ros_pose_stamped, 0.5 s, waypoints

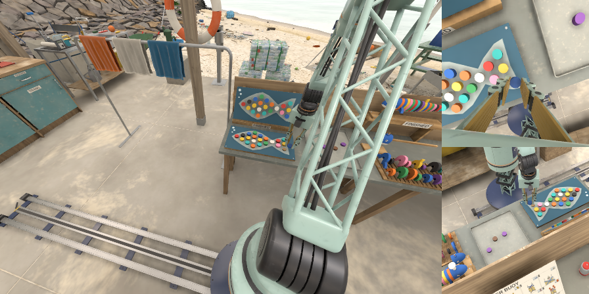R 443 -530 83, -1 -1 -100, -95 -32 1, 30. Base. Camera 51 173 772, 60 -32 -73, -46 -89 0
pose: {position: {x: 0.4427, y: -0.5303, z: 0.0831}, orientation: {x: 0.814, y: -0.581, z: 0.000, w: 0.008}}
gripper: {position: 0.0297}
base: {forward: 0.0000, left: 0.0000, turn_left: 0.000}

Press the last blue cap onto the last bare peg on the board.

pose: {position: {x: 0.4576, y: -0.5147, z: 0.0658}, orientation: {x: 0.814, y: -0.581, z: 0.001, w: -0.001}}
gripper: {position: 0.0000}
base: {forward: -0.0001, left: 0.0000, turn_left: 0.000}
